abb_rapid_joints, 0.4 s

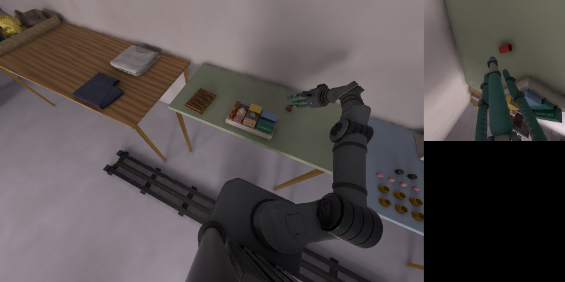R joints 58 -58 82 20 17 70 -7, 775 15 82, 36 51 -78, -31 -72 -62, 43. Torso joints 761. Base. Camera -3 196 755, 42 20 -89, 43 -90 0
MoveAbsJ [58.0,-57.8,81.7,19.9,17.1,69.7,-7.2], vmax, fine, tool0;
g_MoveTo 42.7;
Set_torso [760.7];
Set_base [0.0,0.0,0.0];

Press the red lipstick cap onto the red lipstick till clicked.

MoveAbsJ [55.5,-52.5,85.7,19.3,22.7,67.1,-2.6], vmax, fine, tool0;
